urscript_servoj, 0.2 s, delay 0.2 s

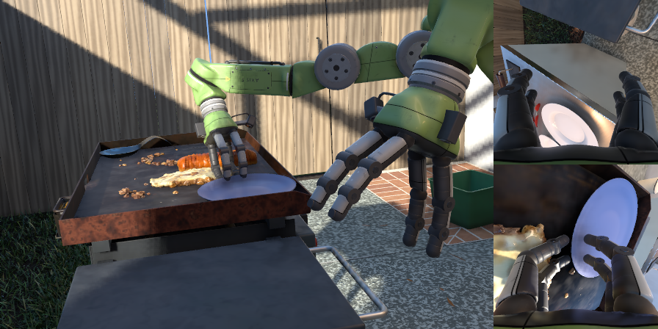R joints 24 39 35 22 92 -150 -55, 589 -293 907, -11 56 -82, -16 81 57, 21, tips 18 -17 145, 18 20 147, -18 20 147, -18 -17 146. L joints 16 -30 81 82 46 -128 48, 508 316 1000, 48 13 -87, -82 -27 -50, 126, tips 18 74 147, 18 -74 147, -18 -74 147, -18 74 147. Torso joints 679. Camera 726 837 1212, -15 -96 -24, -98 17 -8
servoj([0.4147, 0.6738, 0.6135, 0.3791, 1.6118, -2.6157, -0.9598]) # right
rq_move(212) # right
set_thumb([0.018, -0.017, 0.145]) # right
set_index([0.018, 0.020, 0.147]) # right
set_middle([-0.018, 0.020, 0.147]) # right
set_ring([-0.018, -0.017, 0.146]) # right
servoj([0.2753, -0.5307, 1.4069, 1.4290, 0.8056, -2.2320, 0.8362]) # left
rq_move(0) # left
set_thumb([0.018, 0.074, 0.147]) # left
set_index([0.018, -0.074, 0.147]) # left
set_middle([-0.018, -0.074, 0.147]) # left
set_ring([-0.018, 0.074, 0.147]) # left
set_torso([0.679])

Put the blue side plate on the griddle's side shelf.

servoj([0.4069, 0.6538, 0.6349, 0.3744, 1.6201, -2.6169, -0.9481]) # right
rq_move(200) # right
set_thumb([0.018, -0.023, 0.148]) # right
set_ring([-0.018, -0.023, 0.147]) # right
servoj([0.2749, -0.5285, 1.4078, 1.4262, 0.8058, -2.2331, 0.8373]) # left
